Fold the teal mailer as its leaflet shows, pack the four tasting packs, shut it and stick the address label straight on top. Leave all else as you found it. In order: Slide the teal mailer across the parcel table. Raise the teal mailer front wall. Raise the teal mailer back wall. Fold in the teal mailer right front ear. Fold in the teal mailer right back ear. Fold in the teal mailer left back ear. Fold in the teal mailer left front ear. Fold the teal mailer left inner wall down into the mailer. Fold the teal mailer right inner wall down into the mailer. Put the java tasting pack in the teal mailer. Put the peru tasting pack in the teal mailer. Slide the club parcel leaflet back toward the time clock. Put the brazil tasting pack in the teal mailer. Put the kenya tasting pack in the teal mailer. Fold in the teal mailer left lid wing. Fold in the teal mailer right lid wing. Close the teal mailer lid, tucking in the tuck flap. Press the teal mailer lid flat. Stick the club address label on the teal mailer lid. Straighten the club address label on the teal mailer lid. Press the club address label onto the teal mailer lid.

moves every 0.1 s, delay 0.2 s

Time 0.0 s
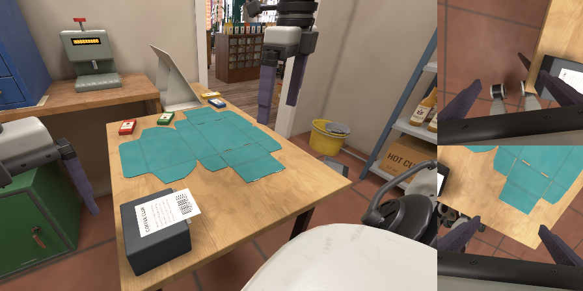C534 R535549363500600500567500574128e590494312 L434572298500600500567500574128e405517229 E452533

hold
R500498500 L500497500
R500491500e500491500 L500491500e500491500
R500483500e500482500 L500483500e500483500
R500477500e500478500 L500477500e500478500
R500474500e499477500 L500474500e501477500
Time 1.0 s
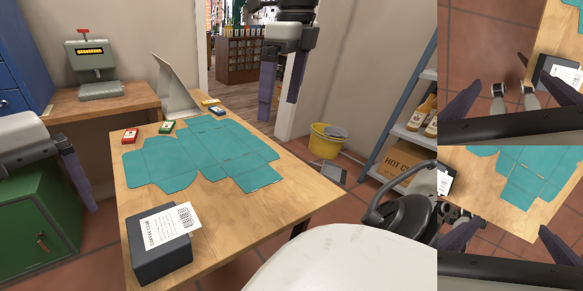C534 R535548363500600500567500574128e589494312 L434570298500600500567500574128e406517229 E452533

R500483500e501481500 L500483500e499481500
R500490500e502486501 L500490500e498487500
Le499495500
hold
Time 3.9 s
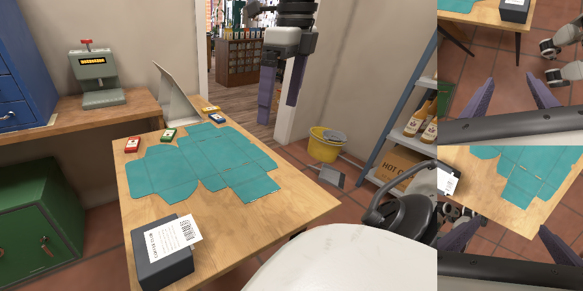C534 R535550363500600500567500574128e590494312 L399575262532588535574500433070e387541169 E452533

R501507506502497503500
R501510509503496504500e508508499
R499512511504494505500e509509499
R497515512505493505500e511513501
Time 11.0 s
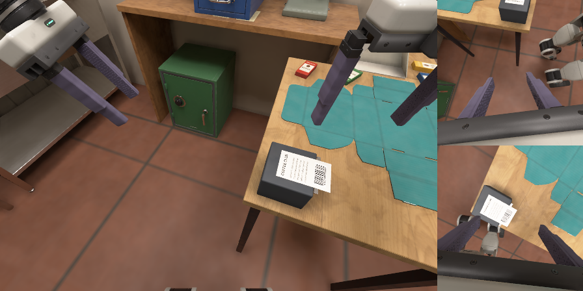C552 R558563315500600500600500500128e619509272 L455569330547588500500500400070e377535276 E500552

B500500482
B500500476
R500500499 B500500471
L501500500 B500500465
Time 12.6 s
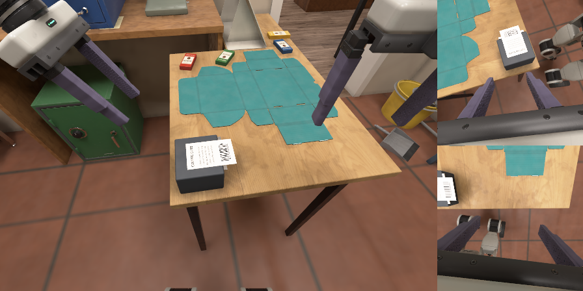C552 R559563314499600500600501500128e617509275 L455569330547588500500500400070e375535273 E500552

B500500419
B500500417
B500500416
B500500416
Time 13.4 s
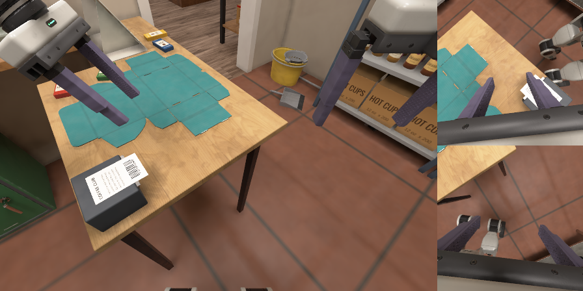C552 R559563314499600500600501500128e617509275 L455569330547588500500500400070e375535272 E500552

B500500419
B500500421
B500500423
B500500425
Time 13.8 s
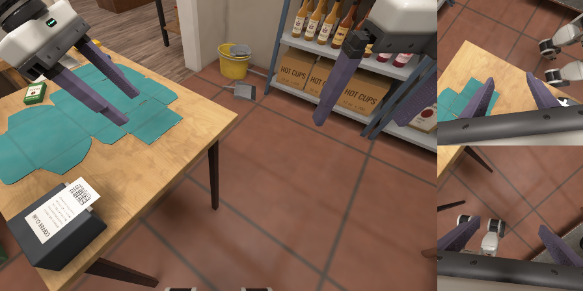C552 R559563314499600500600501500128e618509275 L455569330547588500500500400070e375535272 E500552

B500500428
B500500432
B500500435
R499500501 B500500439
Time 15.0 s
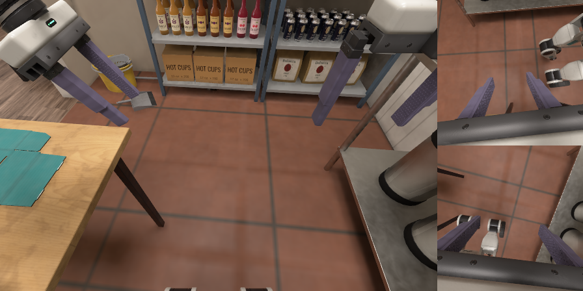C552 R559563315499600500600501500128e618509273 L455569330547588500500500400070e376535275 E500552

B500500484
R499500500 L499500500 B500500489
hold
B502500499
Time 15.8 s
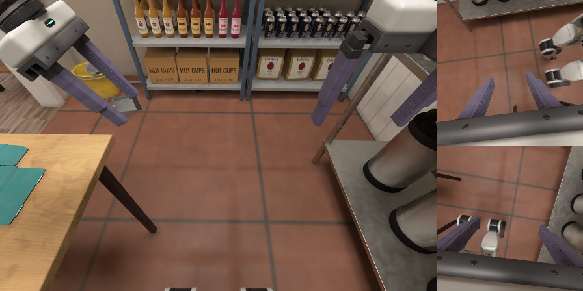C552 R558563315500600500600500500128e619509271 L455569330547588500500500400070e377535276 E500552

B534500501
L500500500 B540500501
B546500501
B551500501
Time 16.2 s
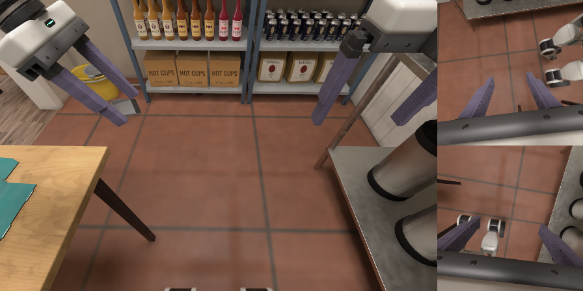C552 R558563315500600500600500500128e619509270 L455569330547588500500500400070e377535274 E500552

B555500501
B559500501
B563500502
B566500502
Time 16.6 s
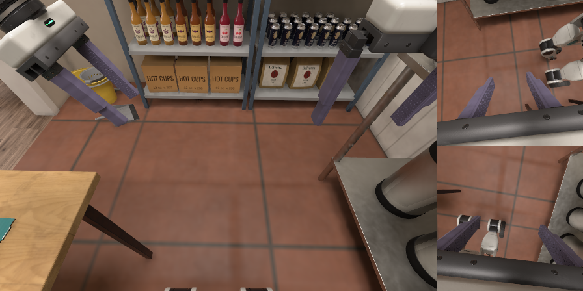C552 R558563315500600500600500500128e619509268 L455569330547588500500500400070e377535273 E500552

B568500502
B569500502
B570500502
B571500501
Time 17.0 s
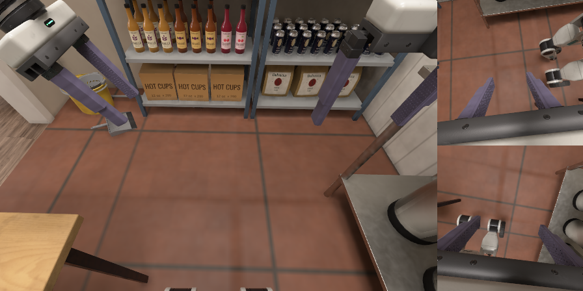C552 R558563315500600500600500500128e619509268 L455569330547588500500500400070e377535272 E500552

B571500501
B570500502
B569501502
B566501502
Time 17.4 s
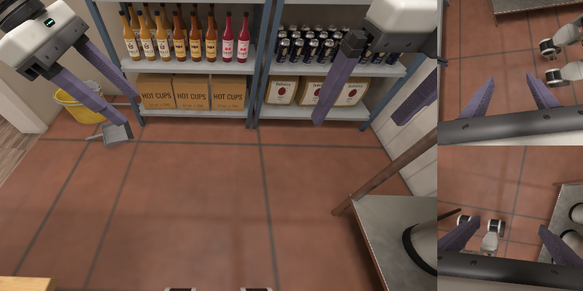C552 R558563315500600500600500500128e619509271 L455569330547588500500500400070e377535276 E500552

B563500502
B560500502
B556500501
B551500501
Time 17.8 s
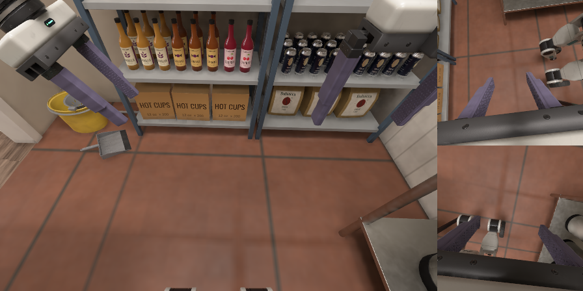C552 R558563315500600500600500500128e619509268 L455569330547588500500500400070e377535273 E500552

B546500501
B541500501
B535500501
B528500501
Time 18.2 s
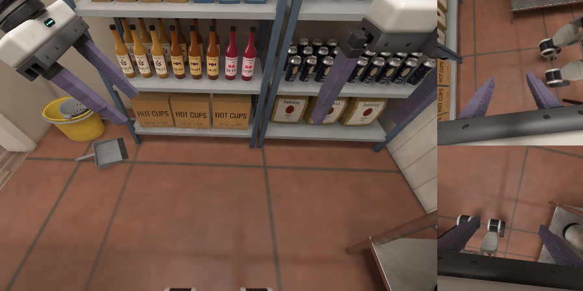C552 R558563315500600500600500500128e619509269 L455569330547588500500500400070e377535274 E500552

B522500501
B516500500
B509500500
B503500501
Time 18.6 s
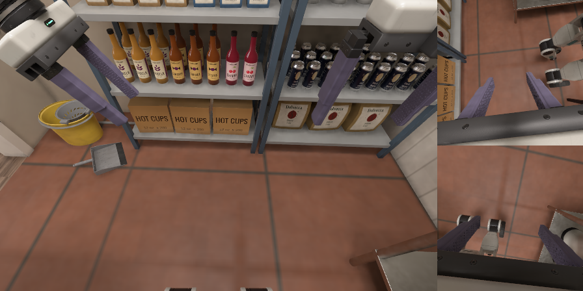C552 R558563315500600500600500500128e619509271 L455569330547588500500500400070e377535275 E500552

B503500505
B507500511
B513500518
B518500525
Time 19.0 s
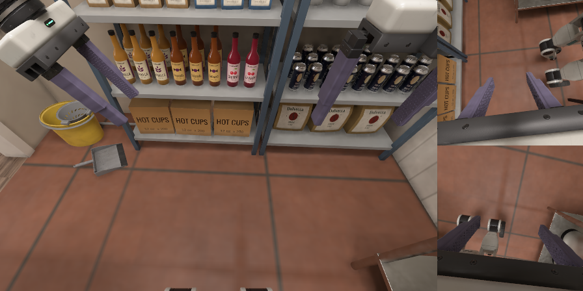C552 R558563315500600500600500500128e619509271 L455569330547588500500500400070e377535277 E500552

B522501531
R499500501 L499500500 B526501537
B529501543
B533501548
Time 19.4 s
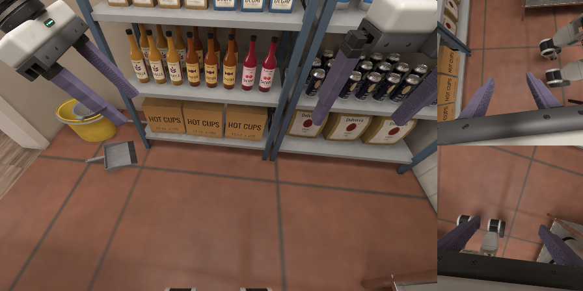C552 R558563315500600500600500500128e619509269 L455569330547588500500500400070e378535276 E500552

B537502553
B540502559
B543503564
R499500500 B546503568
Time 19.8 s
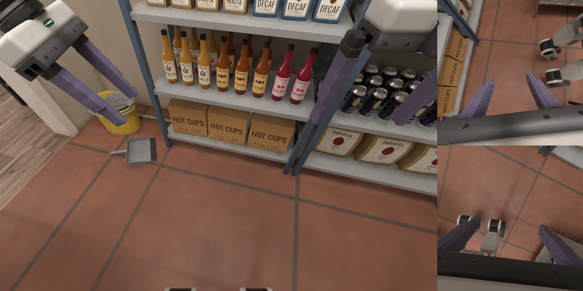C552 R558563315500600500600500500128e620509267 L454569330547588500500500400070e378535276 E500552

L499501500 B549503571
L499501500 B551503574
B553504577
B554504579
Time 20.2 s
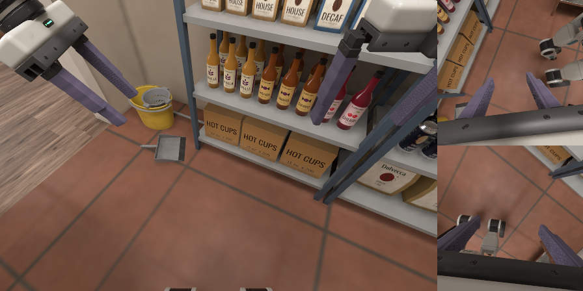C552 R558563315500600500600500500128e620509266 L454569330547588500500500400070e378535276 E500552

B555504581
B556504583
B557504583
B557505583
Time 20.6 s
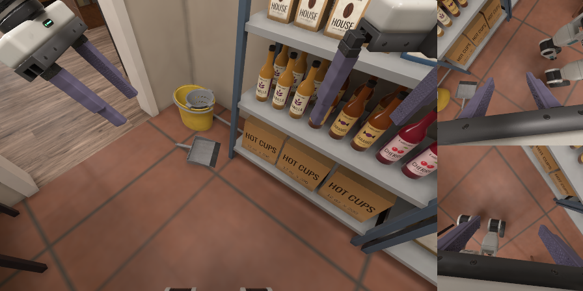C552 R558563315500600500600500500128e620509265 L454569329547588500500500400070e378535276 E500552

B557505583
B556504582
B555504581
B554504579
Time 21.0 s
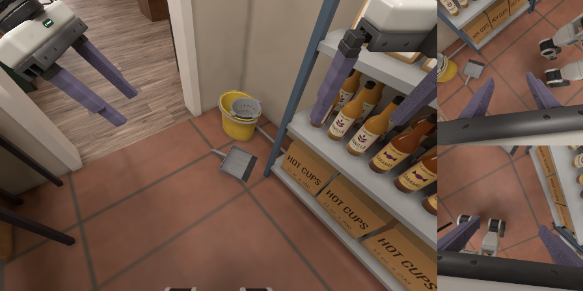C552 R558563315500600500600500500128e620509265 L454569329547588500500500400070e378535276 E500552

B552504576
B550503573
B548503570
B545503566
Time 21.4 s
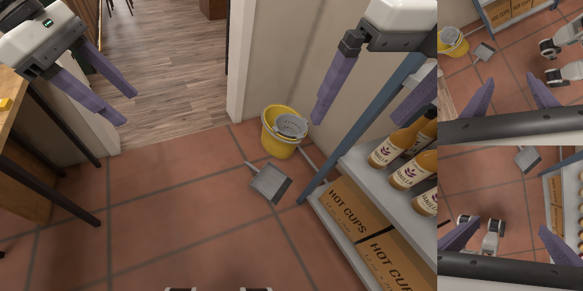C552 R558563315500600500600500500128e620509266 L454569329547588500500500400070e378535276 E500552

B542502562
B539502557
B536502552
B532501547
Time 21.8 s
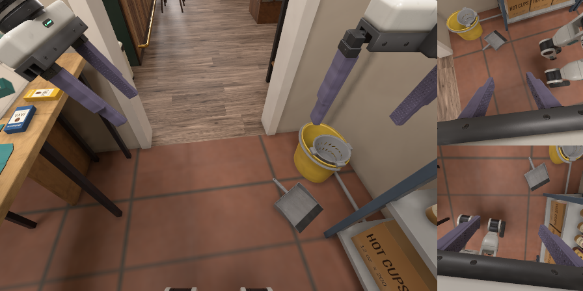C552 R558563315500600500600500500128e620509267 L454569329547588500500500400070e378535276 E500552

L500500500 B528501541
R501500499 B524501535
B519500529
B515500522
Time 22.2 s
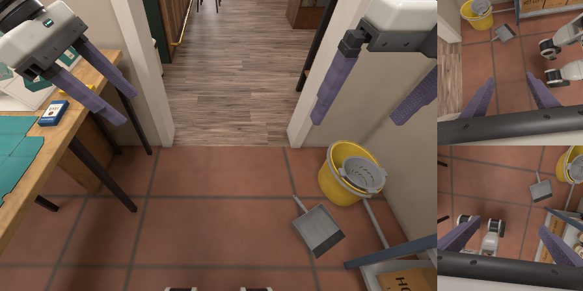C552 R558563315500600500600500500128e619509269 L454569330547588500500500400070e377535276 E500552

L501499499 B511500515
R501500499 L501499500 B506500509
L501500500 B504500504
B513500500
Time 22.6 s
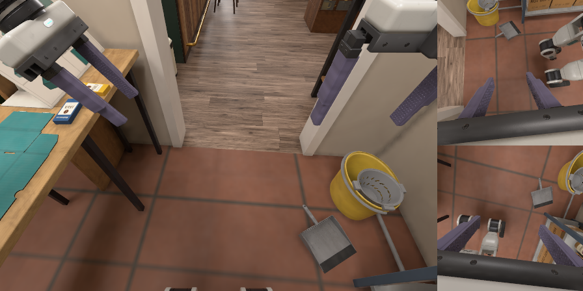C552 R558563315500600500600500500128e619509271 L455569330547588500500500400070e377535276 E500552

B528500499
B540500500
B543500500
B537500500
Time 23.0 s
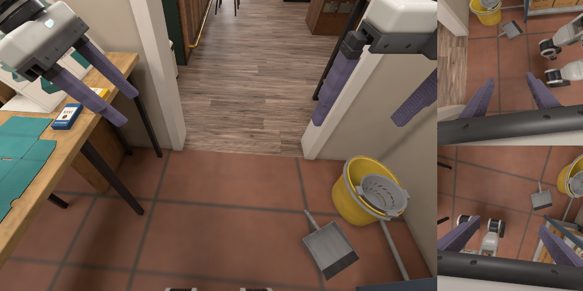C552 R558563315500600501600500500128e619509269 L455569330547588500500500400070e377535274 E500552

B521500500
B506500502
R500498497 B500500506
B501500513
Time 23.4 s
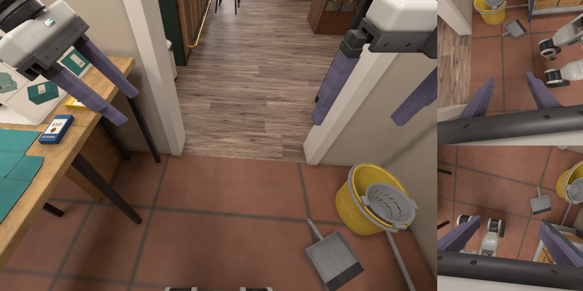C553 R558563314500600500600500500128e619509270 L455569329547588499500500400070e377535275 E500552

B504500520
B507500526
R499500500 B509500532
L499500500 B511501539
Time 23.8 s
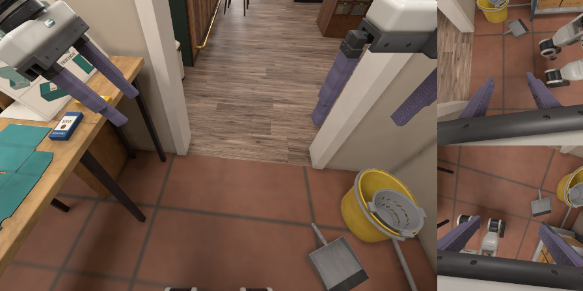C552 R558563315500600500600500500128e619509270 L455569330547588500500500400070e377535277 E500552

R499500501 B512501545
B513500550
B514500555
B516501560
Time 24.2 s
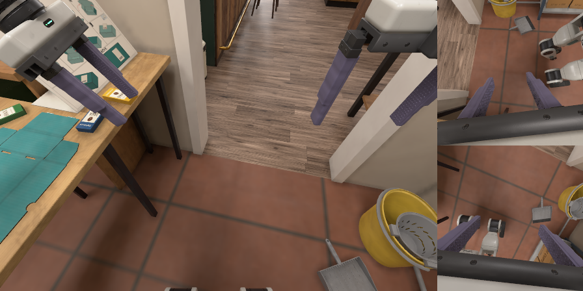C552 R558563315500600500600500500128e620509269 L454569330547588500500500400070e378535277 E500552

B517501565
L499500500 B518501569
B519501573
B519502575
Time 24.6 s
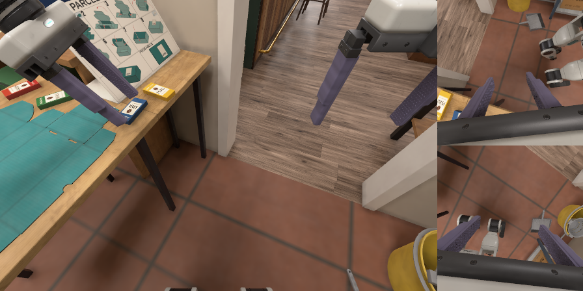C552 R558563315500600500600500500128e620509267 L454569330547588500500500400070e378535278 E500552

B520502578
R499500500 B521502580
B521501582
B521501583
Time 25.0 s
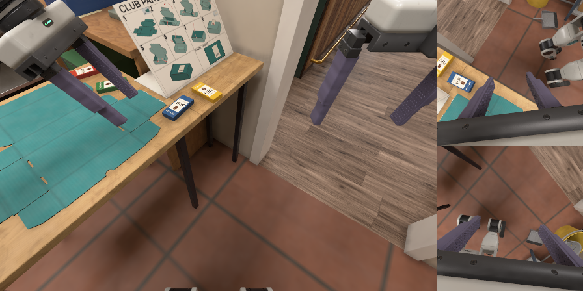C552 R558563315500600500600500500128e620509267 L454569330547588500500500400070e378535278 E500552

B521502583
B521502583
B521502582
B521501581
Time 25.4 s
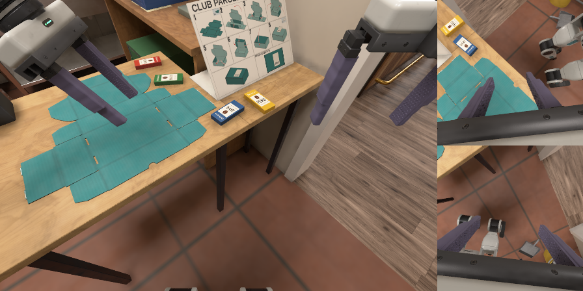C552 R558563315500600500600500500128e620509267 L454569330547588500500500400070e378535278 E500552

B521501580
B520501578
B519502574
B518502571
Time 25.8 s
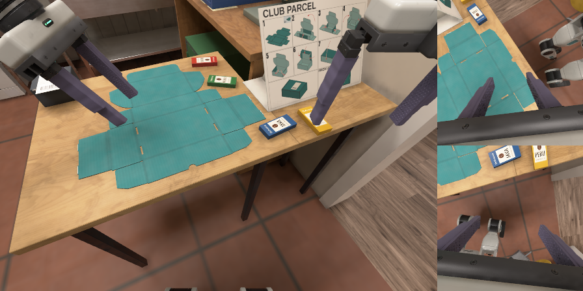C552 R558563315500600500600500500128e620509267 L454569330547588500500500400070e378535278 E500552

B517501568
B516500563
B515500558
B514501554
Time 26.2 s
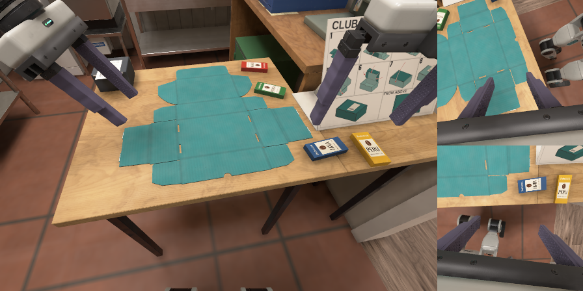C552 R558563315500600500600500500128e620509268 L454569330548588500500500400070e378535278 E500552

B513501549
B511501543
R501500499 L501500500 B509500536
B508500530
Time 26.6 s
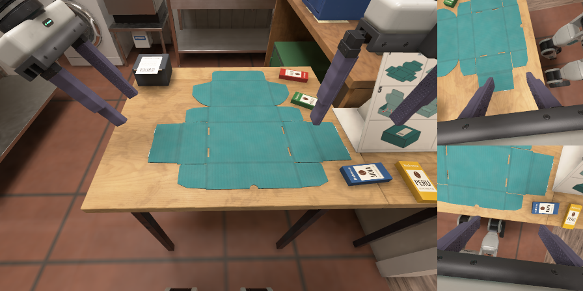C552 R558563315500600500600500500128e619509269 L454569329548588500500500400070e378535277 E500552

B507500524
B505500518
R501500500 L501500500 B502500511
hold
